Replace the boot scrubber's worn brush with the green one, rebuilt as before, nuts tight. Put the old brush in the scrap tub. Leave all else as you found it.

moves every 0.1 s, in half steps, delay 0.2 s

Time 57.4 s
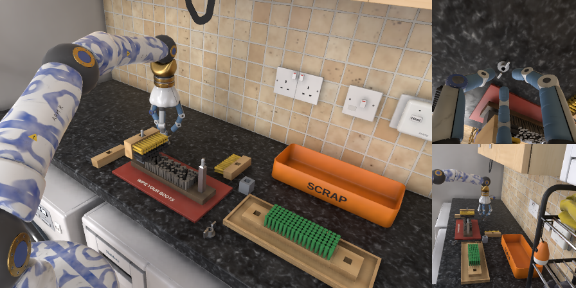C531 R467610463500600502583501444047t500467647i527516647m474515647e438544385

R497436477t500483500i516509500m484509500
R492450451499502501500t500483500i516510500m484510500
R491466424t500483500i516510500m484510500
R489484405t500483500i515509500m484509500
R487498396497502500500e438422434
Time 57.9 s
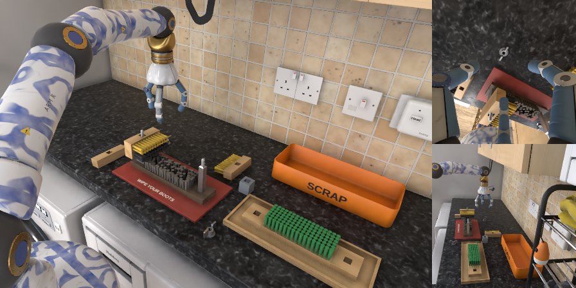C531 R466596456499600502582502443098t500443647i549529647m452528647e432529378

R486508397496502499500
R486512405
R491512427
R495512451
R498508476497502500500t500501500
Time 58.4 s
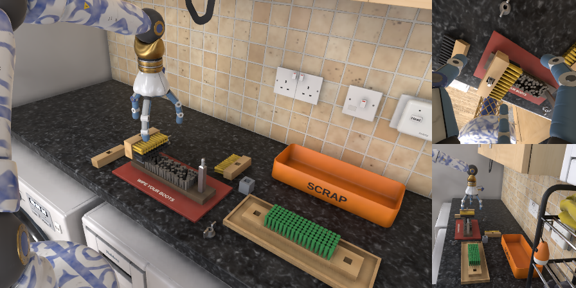C531 R462597429499600501582501442126t500429647i562536647m438535647e421512362

hold
hold
hold
R500516503499498499500t500505500i497498500m504498500
R500532503t500511500i492495500m509495500
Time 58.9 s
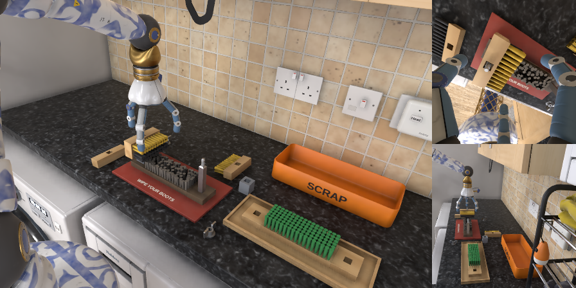C531 R462598426500600500581500442126t500429647i562536647m438535647e420510360

R501530501t500511500i491495500m509495500
R503518500i491495500m509495500
R501510499t500504500i491495500m509495500
R500506500t500504500i491495500m510495500
Rt500505500i491494500m510494500
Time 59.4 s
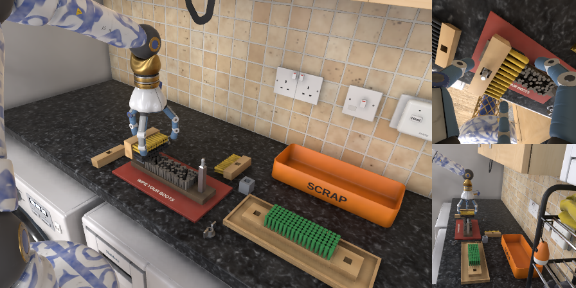C531 R463604426500600500582500442102t500441647i551530647m449529647e420513362

Rt500507500i490494500m510494500
Rt500508500i490494500m510494500
Rt500496500i490494500m510494500
Ri489493500m499500500
Ri489493499
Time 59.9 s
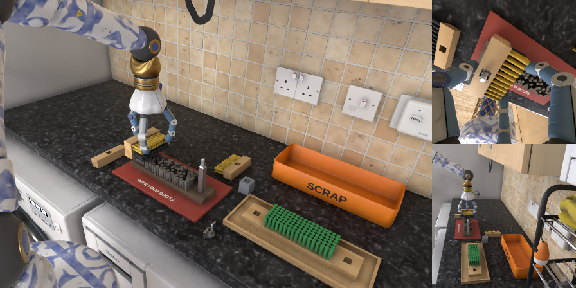C531 R462604426500600500582500442076t500446647i536522647m465521647e420513363

Ri488492499
R497500500t500504500i497497499m505496499
Rt500509500i494494497m512493498
Rt500513499i490491495m517490496
Rt500512499i487490494m513491496
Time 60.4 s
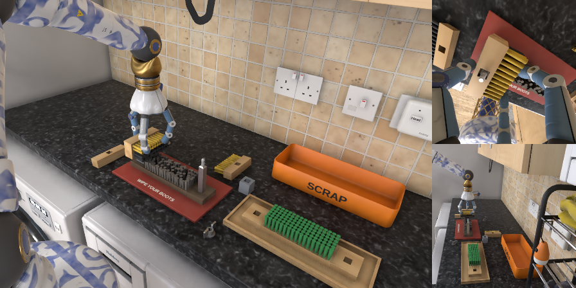C531 R463604426500600500582500442071t500444647i528519647m465521647e420513362

R500496500499500501500t500515498i487487494m509491497
R500490500i491487496m505491498
R500474500t500514499i492489497m509491497
R499458499i493490497m508491497
R497442500
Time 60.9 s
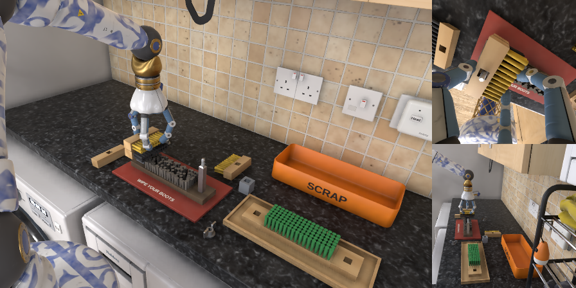C531 R463602426500600499582500442060t500446646i521518645m475519645e421512362

R494436503
R483450514m504492498
R465472527
R445500542501500501500
R431520550i494489497e471530524
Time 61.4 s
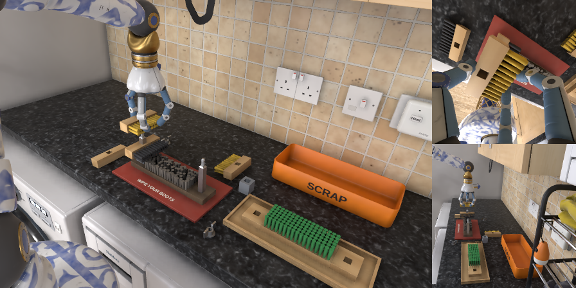C531 R460589428500600499582500442058t500445647i521518645m477518645e420510359

R426534553501502501500
R424544555
R426548556503502500500
R424548558504502501500i495488496m504491498
R423548556
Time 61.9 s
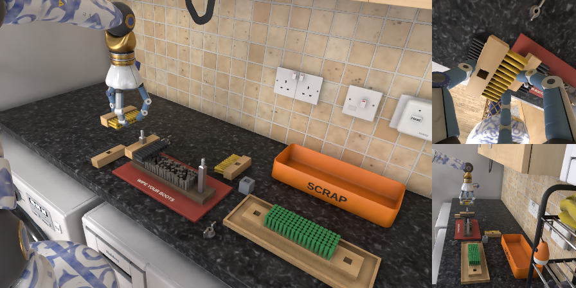C531 R439598443499600500581500441058t500445647i521518645m477518645e413520367

R429548553
R434550550503502503500
R441554546
R451558539
R461560529
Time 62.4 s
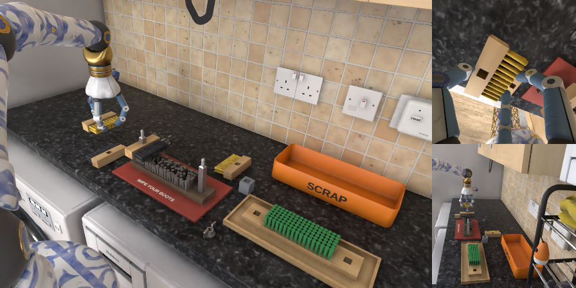C531 R420612457498600501580502440058t500445647i520518645m477517645e409536376

R478552517
R492540509i496487497m503490498
R497520503503500500500e492512500
Re491504497
R500500500501500501500
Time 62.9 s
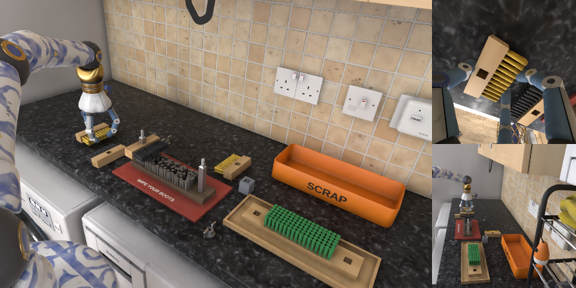C531 R414624461498600501580502440058t500445647i521517645m476517645e408545380

hold
Rt500512499i497491497m503495498
Rt500504500i499497499m501498499
R501502499t500499500i501500500m499500500
Rt500499500i501501500m498500500
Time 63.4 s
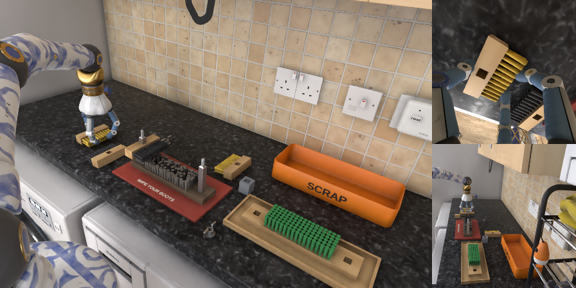C531 R414625461498600502580503440059t500443646i521517645m476517645e408545380

R500496500t500499500i502501500m498501500
R501478499t500499500i503501500m497501500
R506460494t500495500i508503501m492503501
R520448483t500490500i518507501m482508501
R536442471t500488500i527512501m476512501
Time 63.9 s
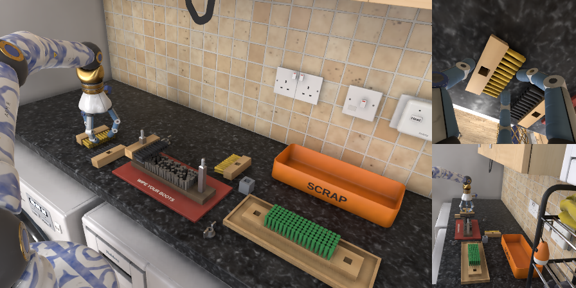C531 R415621460498600502580503440067t500440646i525519645m472519645e408543379

R555446458499500499500t500484500i527512501m476512501
R566454450t500487500i522511500m480510500
R574464444499498499500e508446469
R581468440t500499500
R583472438496498499500t500502500
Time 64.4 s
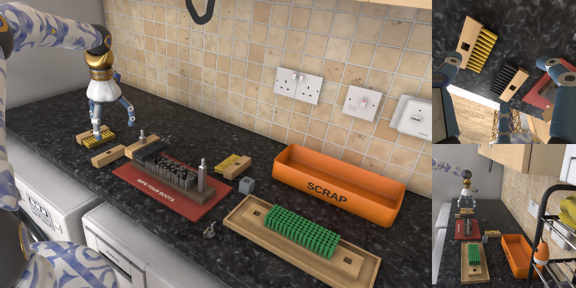C531 R430608450498600502580503441129t500419647i559535647m441534647e410527371

R584472437t500504500
R584474439497498497500t500504500i501500500
R581478440t500504500
R574490444t500504500
R567502451t500504500e518484490
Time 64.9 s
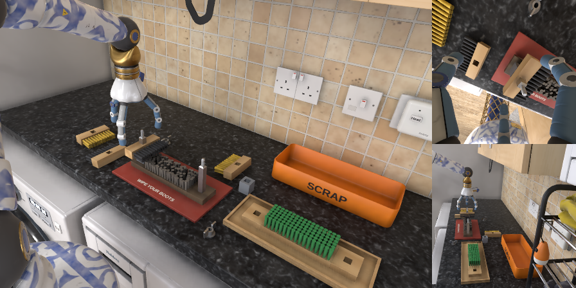C531 R452601433499600501581502442128t500425647i561536647m439535647e417514363

R548516465497500497500t500503500
R524524481
R508516494
hold
R500500500
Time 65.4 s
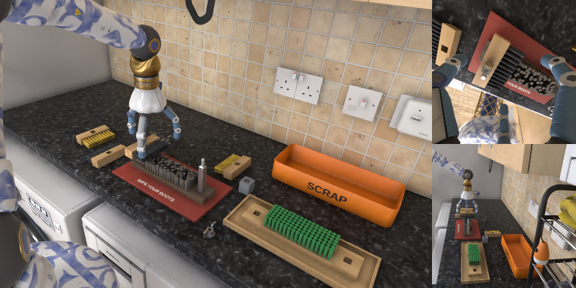C531 R463604426500600500581500442125t500429647i561536647m439535647e420513362

hold
R500502500t500502500i498498500m502499500
R499516501500498503500t500508500i493496500m507496500
R499530501501498504500t500511500i490494500m510494500
R500528500t500510500i490494500m510494500
R500518500t500506500i490494500m510494500
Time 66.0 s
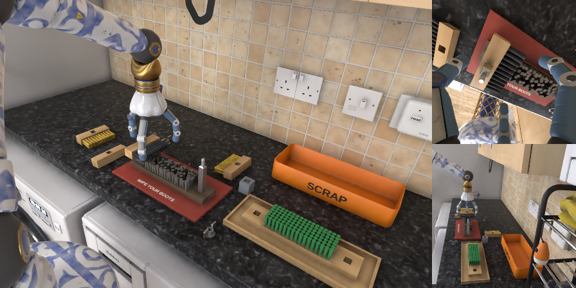C531 R462607426498600500582502443111t500436647i555532647m445531647e420514363

R500510500t500504500i490494500m511494500
R500506500t500505500i490494500m511494500
Rt500507500i490494500m510494500
Rt500508500i490494500m510494500
Rt500497500i490494500m510494500
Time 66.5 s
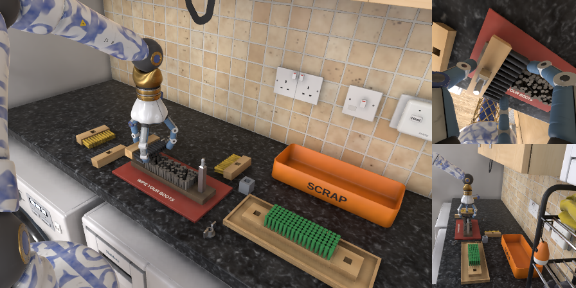C531 R462610426498600501582502443081t500446647i540523647m461523647e421515364

Ri490494500m498500500
Ri490493500m496501500
Ri489493500
Rt500503500i498497499m503498500
Rt500508500i494494497m510494498
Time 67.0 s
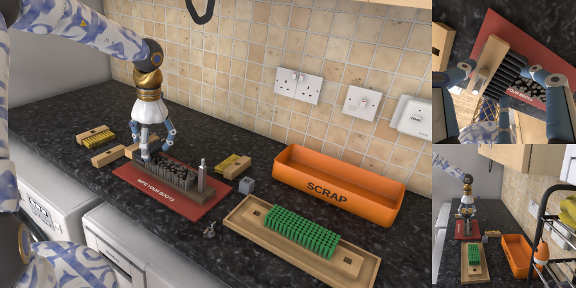C531 R463610426498600501582502442073t500443647i528519648m463522647e421514364

Rt500512499i490491494m515491496
Rt500512499i487489494m514491496
Rt500514498i487488494m510491497
R500496500i491489496m508491497
R500488500t500514499i493489497
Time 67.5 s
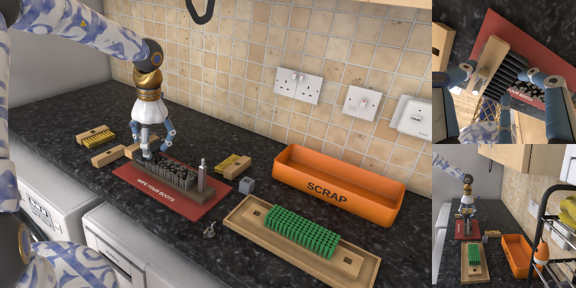C531 R463611426498600501582502442061t500446647i522519645m474519645e421515364

R500472500i494489497m506491498
R500454500
R500438500i495488497
R499426501
R499426504i496487497m504490497
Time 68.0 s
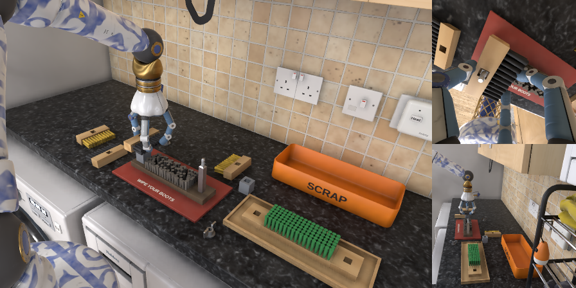C531 R463601426498600501582502442059t500446646i521519645m475518645e421511361

R499434510
R493456530500500503500i492490496m507492497
R485482553
R478514574501502501500
R476534588m505493498
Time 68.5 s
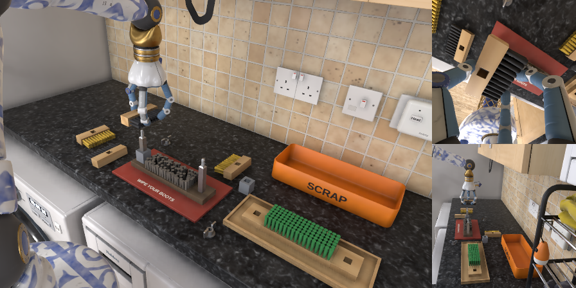C531 R460588434497600501582503442058t500445646i521518645m477518645e423511361

R474548592503502503500
R474556589
R477560581504502501500
R480562572i495489497m504493498
R484566560
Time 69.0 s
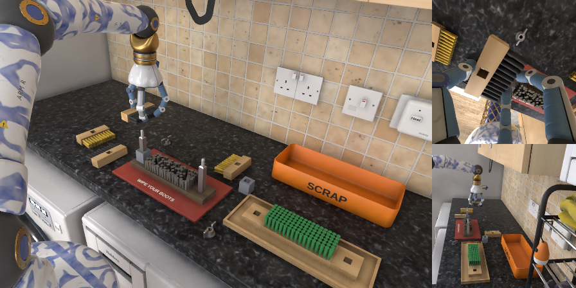C531 R454600455496600501581504441058t500445646i520518645m477518645e427530378

R488570544504500501500
R493568524e497544520
R497566511
R500558503
R500546500
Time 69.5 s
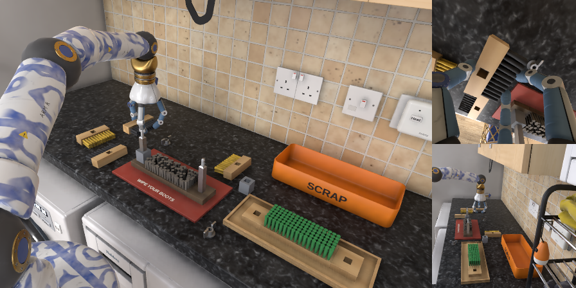C531 R451618465496600503581505441058t500445646i520518645m477518645e430546386

R500524500
Ri495488497m503492498
hold
hold
hold
R501502499t500511500i496491498m503495499
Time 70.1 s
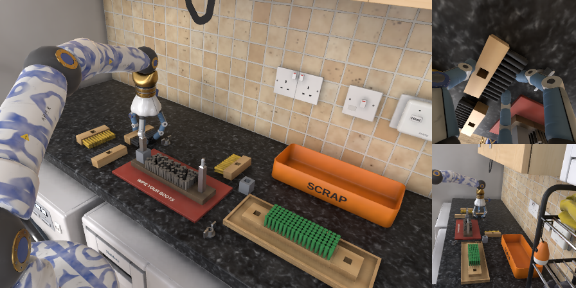C531 R451625465495600503580506441058t500445646i520518645m477517645e429548386

Rt500504500i499497500m501498500
R500500500t500499500i501500500m499500500
R500496500t500499500i501500500m499500500
R500478500t500499500i502501500m498501500
R500458500t500498500i502501500m497501500
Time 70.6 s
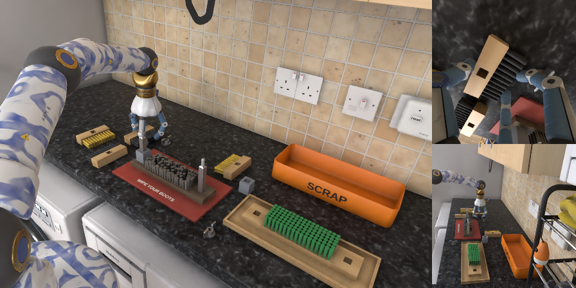C531 R451625465495600503580506441061t500442647i521519645m476518645e429548386

R500442500t500495500i508503500m492503500
R499432499t500490500i519507501m482508501
R500428500t500486500i528511501m475511501
R501428496t500490500i523510501m479509501
R503430483t500497500i514506500
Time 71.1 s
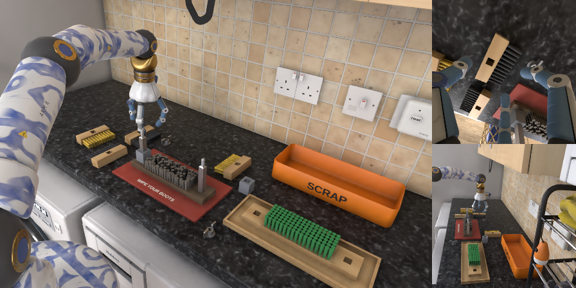C531 R451610465496600504581506441093t500432647i539525647m459526646e431542384

R502432463499500499500t500503500
R506446436t500504500m498501500
R507462415497498497500t500504500e453422445
R511476399496498496500t500504500i501500500e451424436
R511492397496498496500t500504500
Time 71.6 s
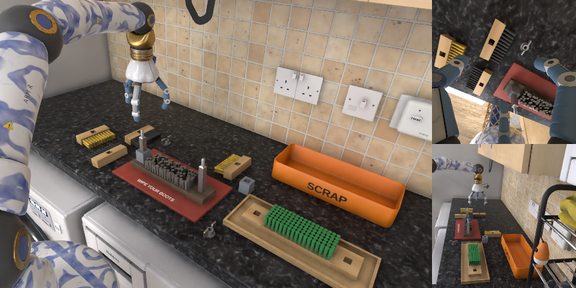C531 R453593450497600503581504442111t500432647i553531647m447531647e424526375

R510512407494498497500t500505500
R508532426494500497500
R504556456496500496500
R501570479
R501564493
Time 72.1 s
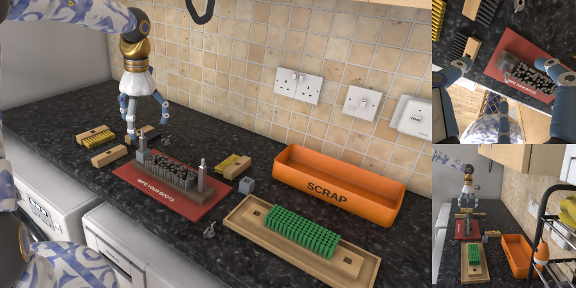C531 R455599432499600501581501442108t500437647i553531647m447531647e417514362

R501548499
R500524500
R500508500
hold
hold
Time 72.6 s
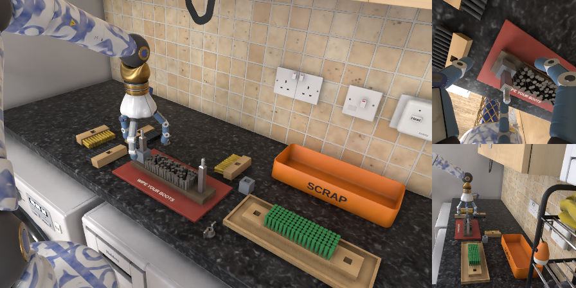C531 R455610431500600500582500442108t500438647i553531647m447531647e417517365

Rt500502500i499499500m502498500
R501504501t500508500i494496500m507496500
R501516501t500511500i490494500m510494500
R501528501t500510500i490494500m511494500
R500530500t500506500i490494500m510494500
R499524499t500504500i490494500m510494500
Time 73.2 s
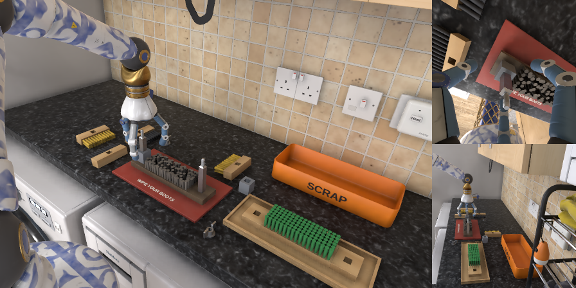C531 R455613431500600500582500442087t500448647i545526647m456525647e417518367

R500516500t500505500i490494500m510494500
R500510500t500508500i489494500m511494500
Rt500512500i489494500m511494500
Rt500512500i489494500m511494500
Rt500512500i489493500m511494500
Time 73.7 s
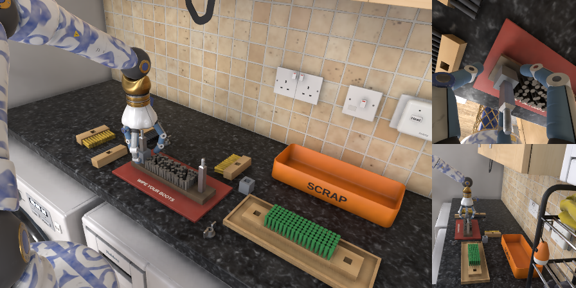C531 R455618431500600500582500442056t500459647i529517647m471516647e417519368

Rt500513500i489493500m511494500
Rt500513500i491495500m511494500
Rt500513500i500500499m500500499
Rt500513500i500501498
Rt500501498i489495496m510495496
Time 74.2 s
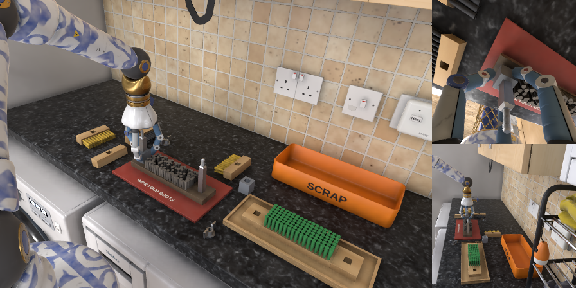C531 R455617431500600500581500442030t500479647i522511649m480511649e417519368

Rt500501497i483491494m516491494
Rt500505495i479488491m521489491
Ri480492492m519492492
Rt500508496m519494492
R500496500t500506497i482495493m517495493
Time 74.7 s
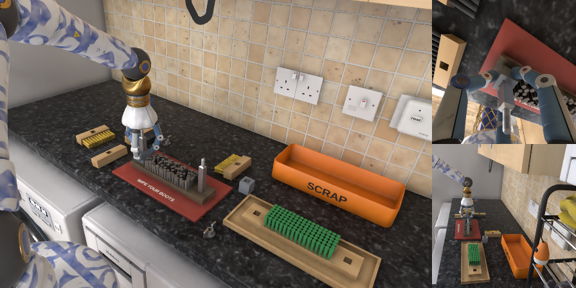C531 R455618431500600500581500442026t500481646i521509648m481508647e417519368

R500480500t500504498i484496494m515497494
R499460501t500502499i486497495m513497495e496490490
R499442501t500501500i487497496m512498496
R499430501t500500499i488498496m511499497
R500426500t500499500i489498496
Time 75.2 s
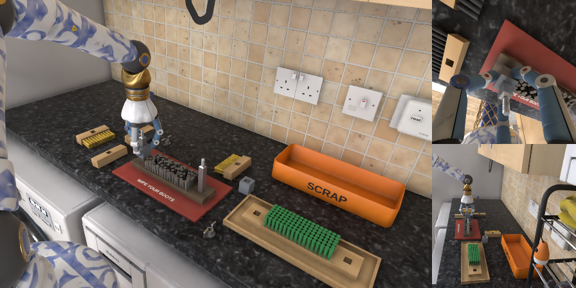C531 R455610431500600500582500442027t500481646i521510648m480509648e416517366

R499426499499500501500m510498496
R494432500m510499497
R489440503i491497497m509497497
R466462509
R445488513
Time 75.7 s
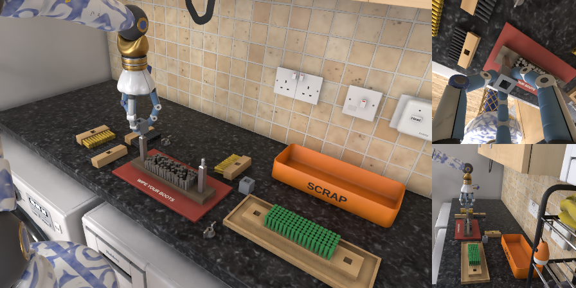C531 R453590432500600500582500442028t500479646i521509648m480509648e418511360

R427516518500500500500i491498497m509499497
R415534521e458520503
R408544522e453526508
R408550522501500501500e456528508
R413552521m508499497
